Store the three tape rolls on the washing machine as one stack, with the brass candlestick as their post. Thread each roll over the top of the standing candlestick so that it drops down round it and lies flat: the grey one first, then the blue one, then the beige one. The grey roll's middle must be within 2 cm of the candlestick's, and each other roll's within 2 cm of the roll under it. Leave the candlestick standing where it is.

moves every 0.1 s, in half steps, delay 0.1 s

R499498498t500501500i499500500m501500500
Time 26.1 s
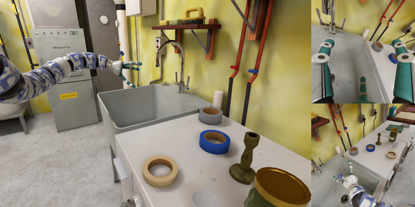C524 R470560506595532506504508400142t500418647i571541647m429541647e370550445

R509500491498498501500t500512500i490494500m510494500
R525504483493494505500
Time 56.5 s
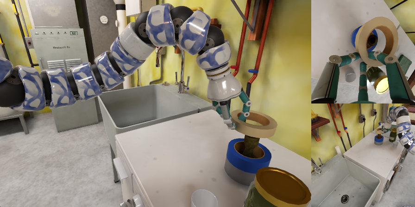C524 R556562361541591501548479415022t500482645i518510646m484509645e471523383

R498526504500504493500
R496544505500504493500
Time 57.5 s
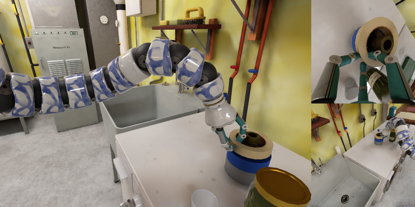C524 R558582362546589500545477414022t500482645i518510646m484510645e465536383

R497504500
Re507524493
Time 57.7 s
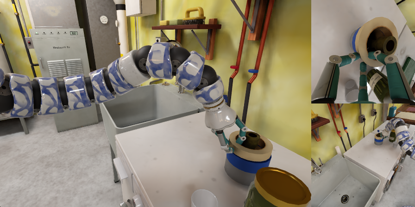C524 R558584362546589500545477413023t500482645i518510646m484510645e464537383

hold
Ri492496496
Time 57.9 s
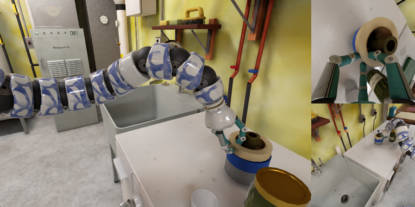C524 R558584362546589500544477413023t500482645i518510646m484510645e464538382

R497496502
Ri493496497m503500500
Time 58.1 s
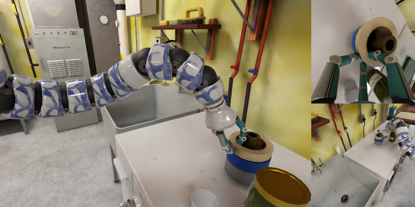C524 R558584362547589500544477413023t500482645i518510646m484510645e465540382

R497498502i497499499m501500500
Rt500499500i501500500m499500500
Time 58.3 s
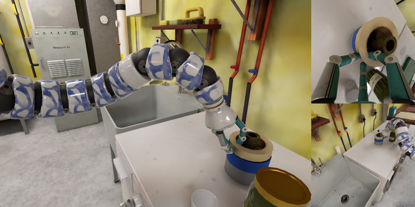C524 R558584362546589500544477413023t500482645i518510646m484510646e465540382

Rt500497500i502501500m497502500
Rt500495500i503502500m496503500
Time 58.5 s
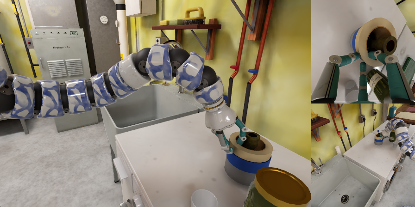C524 R558584362546589500544477413024t500482645i520511646m483509646e465540382

Rm497502500
Rt500496500m498501500
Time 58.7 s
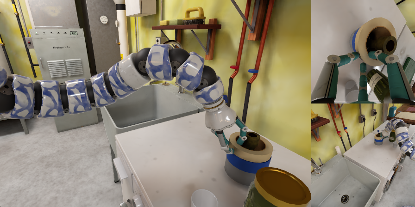C524 R558584362547588500544477413029t500479645i521512646m481511646e465540382

Rt500497501m498501501
Rt500497501m498501501
R494496499m498501501
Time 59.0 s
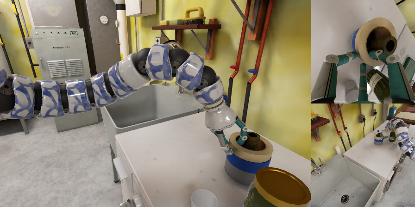C524 R558584362547588500544477413033t500476646i522513646m480512646e465540382

Rm498501500
R493492500
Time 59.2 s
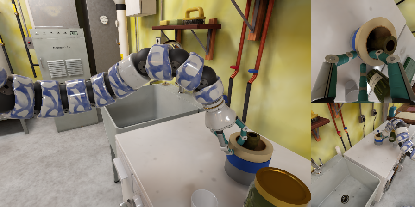C524 R558584362547588500544477413035t500474646i522513646m479513646e465540382

R491488501i501500500
R486476500
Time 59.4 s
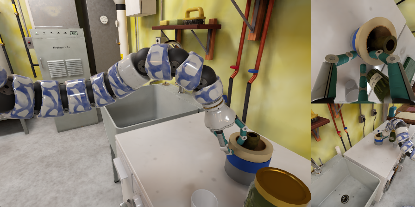C524 R558583362547588500544477413036t500474646i522513646m478513646e465540382

R482462498
R466448497
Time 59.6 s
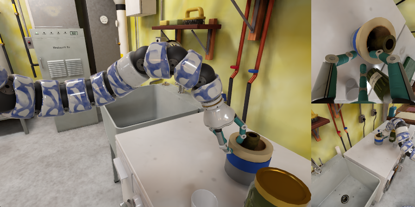C524 R557582362547589500545477413036t500474646i523513646m477513646e464540383

R448438495
R422436494
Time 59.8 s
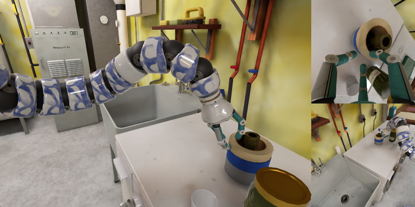C524 R554577361547588500544477413036t500474646i523513646m477513646e464538384

R403442495
R394450491e445462553
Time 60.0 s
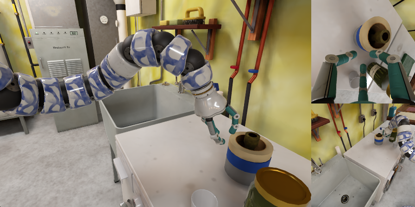C524 R548572361547588501544477413036t500474646i523513646m477513646e461535387

R397460492e444460552
R412472493e457458543
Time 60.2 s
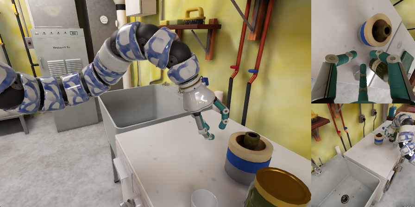C524 R539567360548588501544477413036t500474646i523513646m477513646e456533392

R436480496e466468531
R461488496e481478518
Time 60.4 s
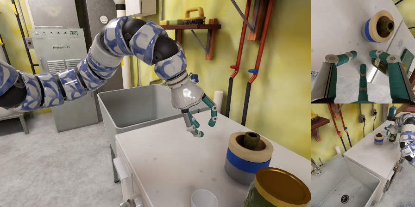C524 R531565360547588501545477413036t500474646i523513646m477513646e451529396

hold
hold
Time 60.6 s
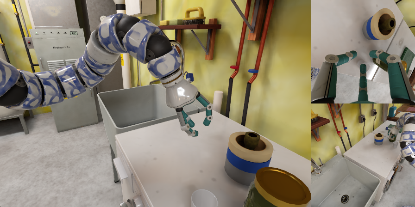C524 R528564359547588501544477413036t500474646i523513646m477513646e449527398

hold
hold
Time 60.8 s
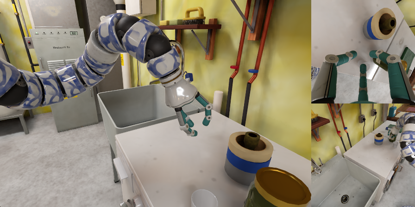C524 R528564359547588501544477413036t500474646i523513646m477513646e449526399

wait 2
R494498499
hold
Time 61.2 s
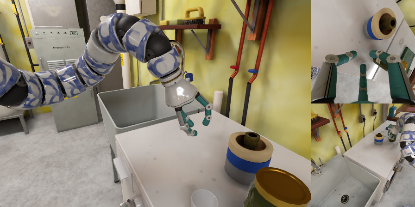C524 R528564359547588500544477413036t500474646i523513646m477513646e449526399

hold
hold
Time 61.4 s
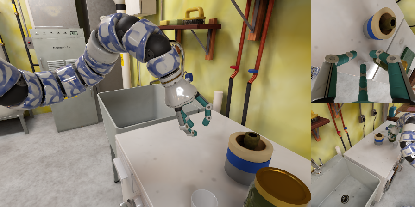C524 R528564359547588500544477413036t500474646i523513646m477513646e448526399

hold
hold
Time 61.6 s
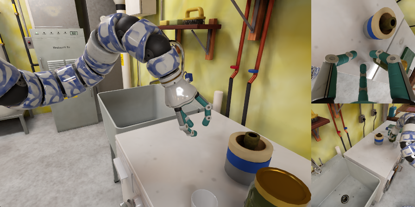C524 R528564359547588500544477413036t500474646i523513646m477513646e448526399

hold
hold
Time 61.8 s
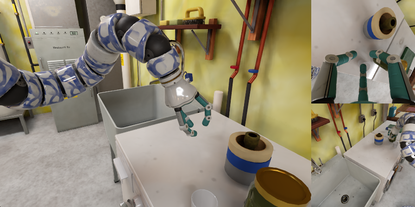C524 R528564359547588500544477413036t500474646i523513646m477513646e448526399

hold
hold
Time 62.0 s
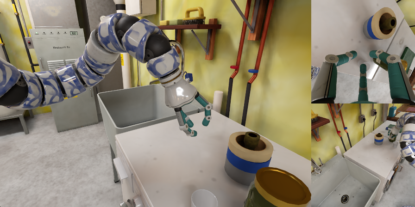C524 R528564359547588500544477413036t500474646i523513646m477513646e448526399

hold
hold
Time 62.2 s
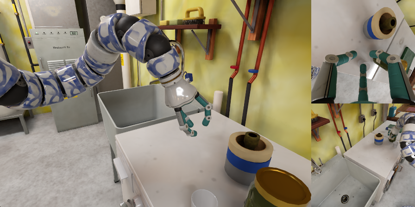C524 R528564359547588500544477413036t500474646i523513646m477513646e448526399

done
